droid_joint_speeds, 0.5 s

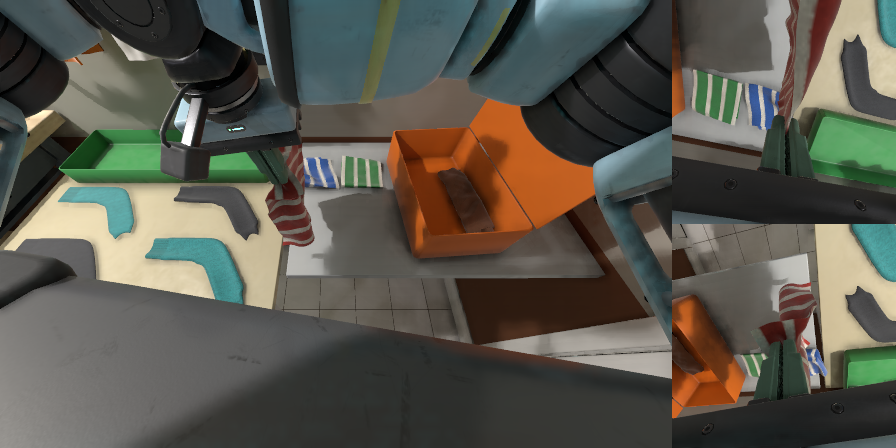R joints 134 -12 -83 83 96 -102 -97, 401 132 1067, 18 -10 -98, -19 97 -13, 2. L joints 132 26 -91 75 102 -99 -121, 582 163 1065, -1 0 -100, -18 98 0, 2. Torso joints 407. Base. Head 9 57. Camera 182 11 1298, 53 9 -84, 16 -99 0

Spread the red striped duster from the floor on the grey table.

[-0.03, 0.02, -0.02, 0.03, 0.00, 0.09, 0.02, 1.00, -0.02, 0.03, -0.01, 0.04, -0.02, 0.03, 0.00, 1.00, 0.007, 0.000, 0.000, 0.000, 0.00, 0.00]
